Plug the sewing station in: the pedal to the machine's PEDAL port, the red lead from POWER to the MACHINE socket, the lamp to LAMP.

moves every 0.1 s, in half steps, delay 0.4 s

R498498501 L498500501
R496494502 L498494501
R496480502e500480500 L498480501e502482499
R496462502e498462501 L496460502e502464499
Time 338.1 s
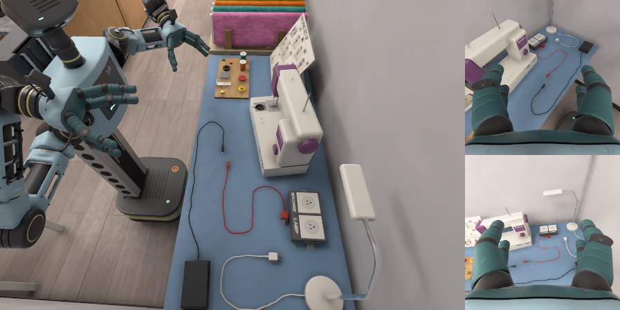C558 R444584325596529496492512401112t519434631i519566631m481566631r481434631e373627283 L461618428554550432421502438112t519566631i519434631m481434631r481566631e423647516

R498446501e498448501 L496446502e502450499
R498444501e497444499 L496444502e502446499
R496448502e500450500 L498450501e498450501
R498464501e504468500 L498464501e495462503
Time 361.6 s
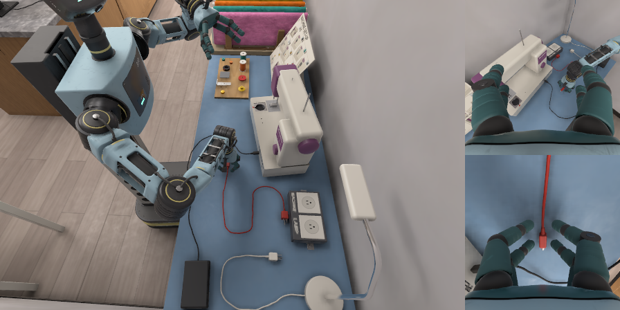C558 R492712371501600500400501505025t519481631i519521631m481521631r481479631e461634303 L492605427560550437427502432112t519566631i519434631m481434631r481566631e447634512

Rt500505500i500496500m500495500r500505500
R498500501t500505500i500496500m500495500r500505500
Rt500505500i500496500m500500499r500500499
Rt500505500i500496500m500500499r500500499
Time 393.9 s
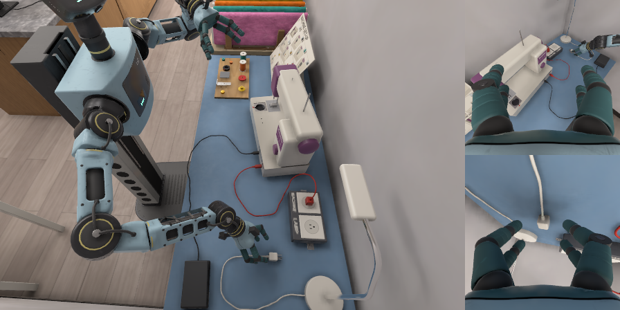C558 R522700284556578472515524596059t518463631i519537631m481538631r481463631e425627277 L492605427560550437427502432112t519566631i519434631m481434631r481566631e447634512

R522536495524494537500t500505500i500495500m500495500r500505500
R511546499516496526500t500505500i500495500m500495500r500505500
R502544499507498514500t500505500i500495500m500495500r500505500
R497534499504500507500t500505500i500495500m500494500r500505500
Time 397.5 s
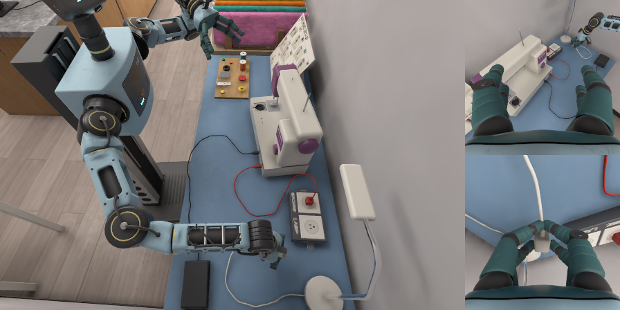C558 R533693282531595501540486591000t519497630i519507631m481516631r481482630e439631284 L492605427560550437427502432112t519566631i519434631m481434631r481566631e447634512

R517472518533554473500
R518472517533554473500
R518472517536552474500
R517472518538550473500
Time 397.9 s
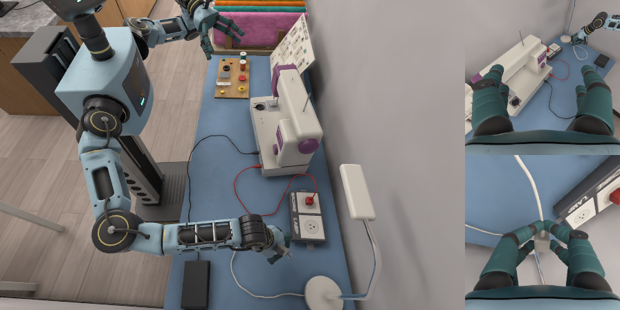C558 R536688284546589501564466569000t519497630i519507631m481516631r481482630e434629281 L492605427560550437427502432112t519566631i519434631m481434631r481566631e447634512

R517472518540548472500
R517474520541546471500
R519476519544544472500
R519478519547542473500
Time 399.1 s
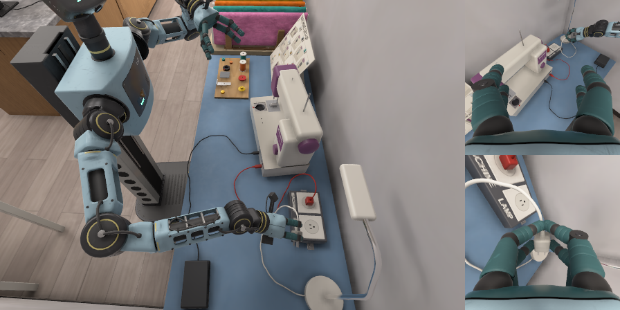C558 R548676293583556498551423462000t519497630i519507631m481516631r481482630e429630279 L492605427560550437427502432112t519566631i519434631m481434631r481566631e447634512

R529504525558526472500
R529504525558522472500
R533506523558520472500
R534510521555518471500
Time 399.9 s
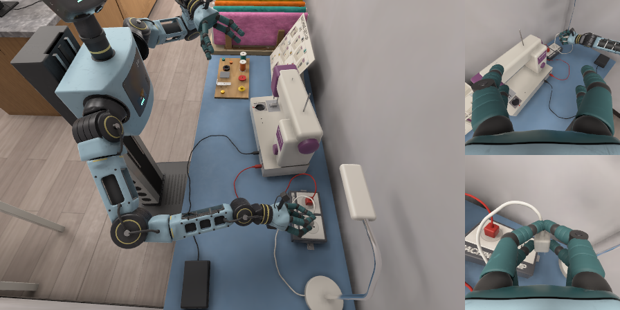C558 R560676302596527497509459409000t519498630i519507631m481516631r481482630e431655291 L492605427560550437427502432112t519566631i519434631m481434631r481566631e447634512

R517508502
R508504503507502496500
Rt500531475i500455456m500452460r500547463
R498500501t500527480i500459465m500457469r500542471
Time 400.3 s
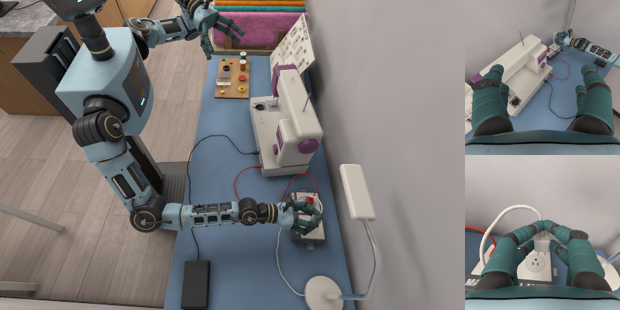C558 R566679304599514495498485401000t519498630i519507631m481516631r481482630e435666305 L492605427560550437427502432112t519566631i519434631m481434631r481566631e447634512

Rt500525483i500462470m500460474r500539476
hold
hold
hold
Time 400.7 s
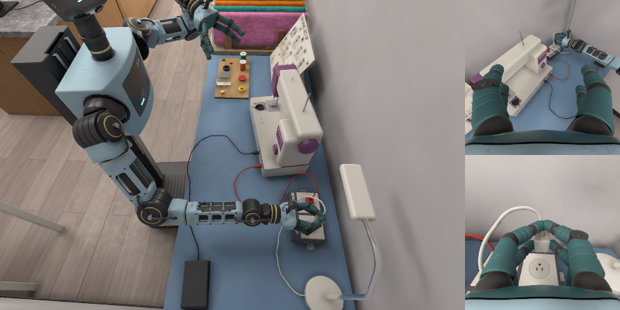C558 R569680304599511495496491400000t519498630i519507631m481516631r481482630e438668309 L492605427560550437427502432112t519566631i519434631m481434631r481566631e447634512

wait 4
R497514499503500501500
R497530499505498502500
R497544499508498503500
R497548499
R497546499504500503500t500527481i500459466m500458470r500541473
R496540502t500525483i500461469m500460473r500539476
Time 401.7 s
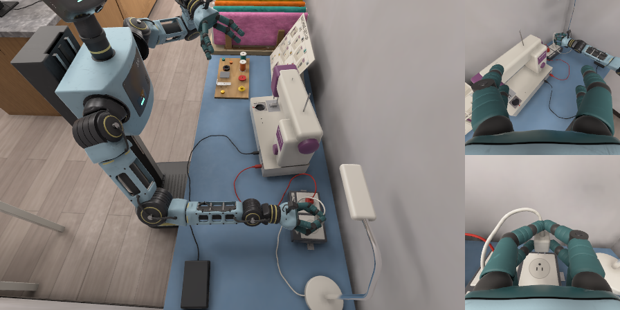C558 R569681304599512495496492400000t519498630i519507631m481516631r481481630e438668309 L492605427560550437427502432112t519566631i519434631m481434631r481566631e447634512

R496530502
R496522502
R498512501
hold
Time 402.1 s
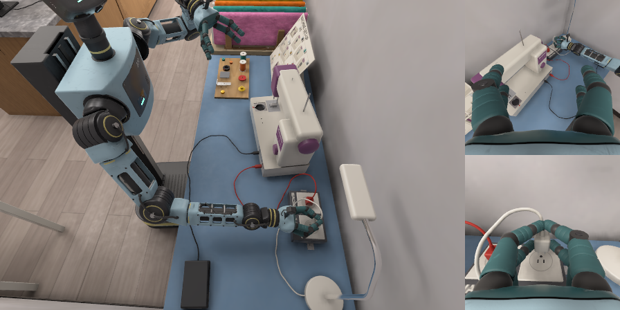C558 R569689304599513496497495400000t519497630i519508631m481517631r481481630e439668311 L492605427560550437427502432112t519566631i519434631m481434631r481566631e447634512

Rt500527481i500459466m500458470r500541473
Rt500529478i500456460m500454465r500545468
Rt500532474i500454454m500452459r500548462
R498500501t500533472i500453451m500450456r500549459
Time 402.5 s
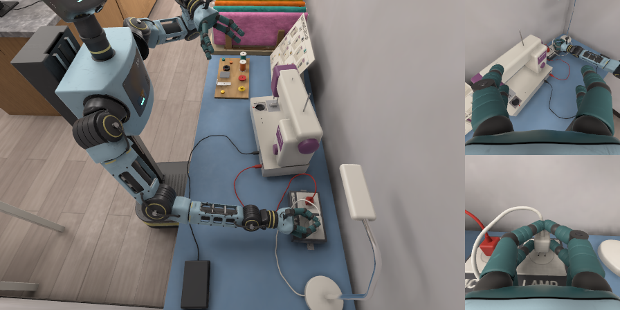C558 R569694304599513496497495400000t519497630i519508631m481517631r481481630e440669313 L492605427560550437427502432112t519566631i519434631m481434631r481566631e447634512

R498504501t500533473
R498508501
R498510501
R498512501t500532473
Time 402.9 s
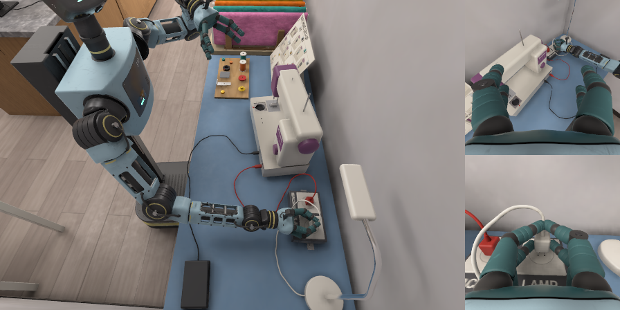C558 R569694304599513496497495400000t519498629i519507631m481517631r481482630e440669313 L492605427560550437427502432112t519566631i519434631m481434631r481566631e447634512

R498514501
R498518501
R498520501
R498520501
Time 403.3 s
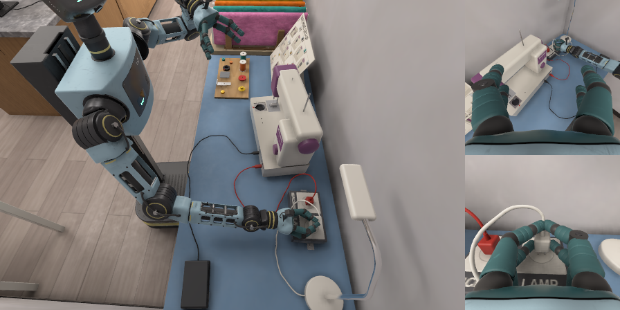C558 R569695304599513496497495400000t519498629i519507631m481516631r481482630e440669314 L492605427560550437427502432112t519566631i519434631m481434631r481566631e447634512

R498522501
R500526500
R500530500
R499532498502500504500
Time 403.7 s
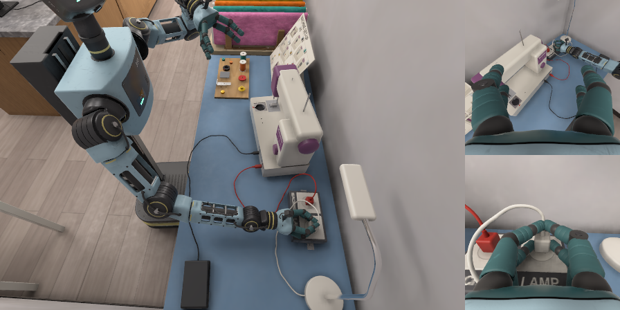C558 R569697304599513496497495400000t519498629i519507631m481517631r481482630e441669315 L492605427560550437427502432112t519566631i519434631m481434631r481566631e447634512

hold
hold
R497518499
R498514501
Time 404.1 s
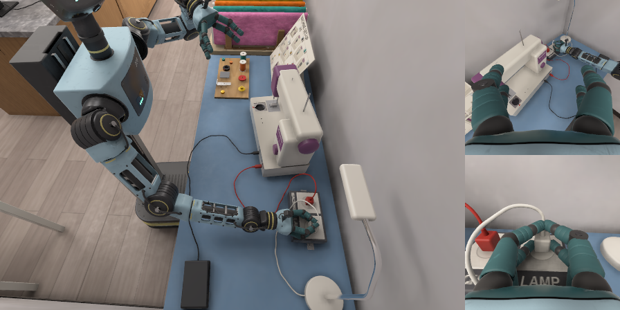C558 R569698304599512496497495400000t519498629i519507631m481517631r481482630e442669316 L492605428560550437427502432112t519566631i519434631m481434631r481566631e447634512

R498508501
R497504499
R497500499
R497498499
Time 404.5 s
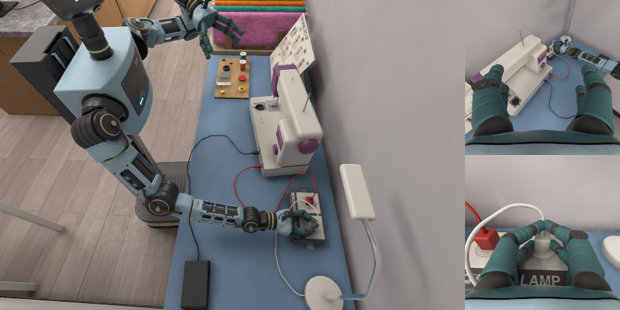C558 R569698304599512496496495400000t519498629i519507631m481517631r481482630e442669316 L492605428560550437427502432112t519566631i519434631m481434631r481566631e447634512

R497496499
R498494501
hold
hold
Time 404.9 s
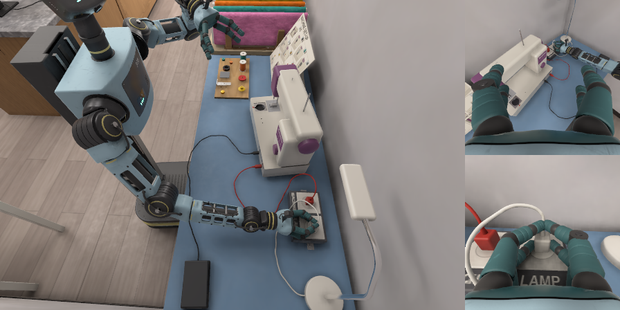C558 R569698304599513496496495400000t519498629i519507631m481517631r481482630e441669316 L492605427560550437427502432112t519566631i519434631m481434631r481566631e447634512

hold
R498496501t500531474i500454452m500451457r500548460
Rt500518487i500465472m500462475r500537477
R496496500t500488500i500499495m500495496r500505497
R494496501t500466503i500532501m500523501r500479501
R480488501t500458502i500539500m500528500r500474500
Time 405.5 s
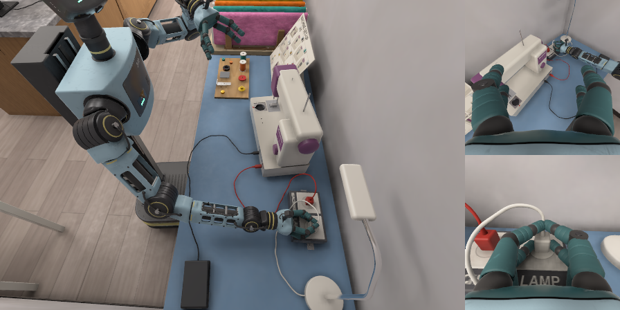C558 R569698304599514496497496400000t519498629i519507631m481517631r481482630e441669315 L492605427560550437427502432112t519566631i519434631m481434631r481566631e447634512

R462480502t500464501i500536500m500531500r500471500
R436470502500500504500t500484499i500518499m500515499r500486500
R415462502500502513500t500497500i500505500m500504500r500496500
R400456503501506527500t500502500m500498500r500502500e404488429
R392454505500510543500i500499500
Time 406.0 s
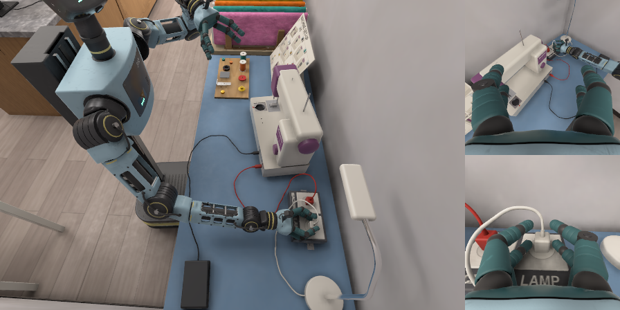C558 R568698304599514496497496400040t519471632i519527632m481530632r481469631e440670315 L492605427560550437427502432112t519566631i519434631m481434631r481566631e447634512

R394458509499512555500
R402464511500514561500
R408468510500514564500
R414470509500512564500
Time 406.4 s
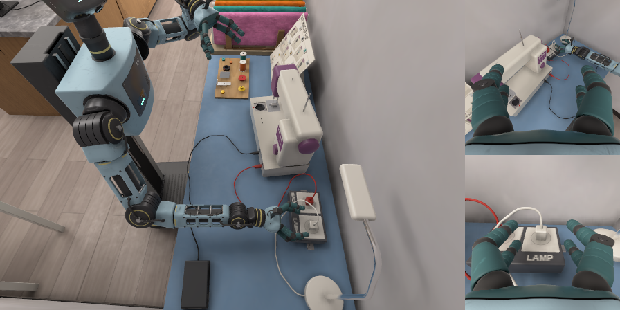C558 R555692304598521494495496400072t519456631i519544631m481544631r481456631e425671307 L492605427560550437427502432112t519566631i519434631m481434631r481566631e447634512

R422472507500512559500e522446461
R432476504499510550500
R447482503501508540500
R460486501501506531500
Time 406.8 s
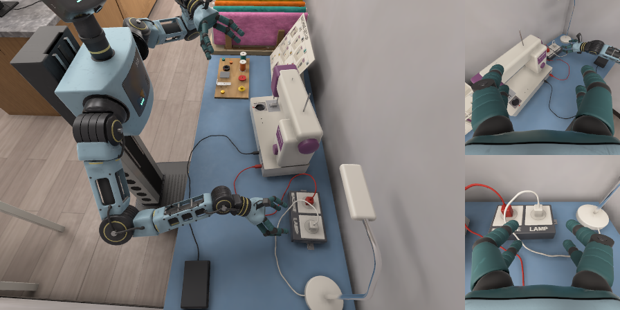C558 R537686305585552487488494401070t519457631i519543631m481543631r481457631e417662293 L492605427560550437427502432112t519566631i519434631m481434631r481566631e447634512

hold
R488494499498502510500
hold
hold
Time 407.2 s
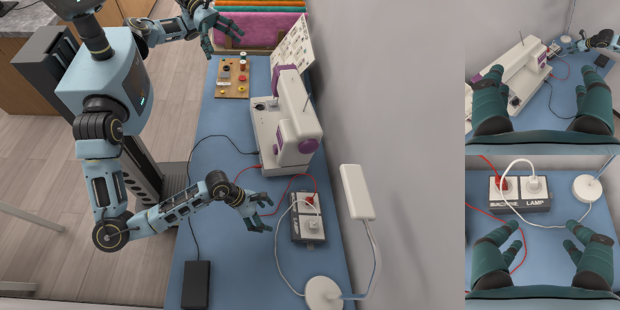C558 R525682306564575482485490402070t519457631i519543631m481543631r481457631e419654288 L492605427560550437427502432112t519566631i519434631m481434631r481566631e447634512

hold
hold
hold
hold
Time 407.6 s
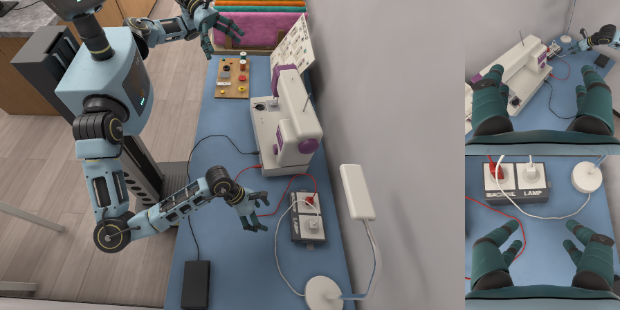C558 R522681306557580481484488402070t519457631i519543631m481543631r481457631e421653287 L492605427560550437427502432112t519566631i519434631m481434631r481566631e447634512

hold
hold
hold
hold
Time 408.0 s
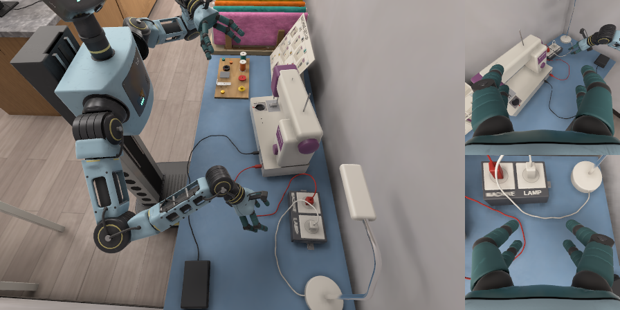C558 R522681306557580481484488402070t519457631i519543631m481543631r481457631e421653287 L492605427560550437427502432112t519566631i519434631m481434631r481566631e447634512

hold
hold
hold
hold
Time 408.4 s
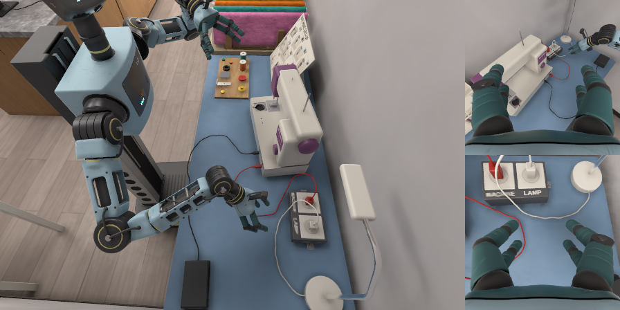C558 R522681306557580481484488402070t519457631i519543631m481543631r481457631e421653287 L492605427560550437427502432112t519566631i519434631m481434631r481566631e447634512

done
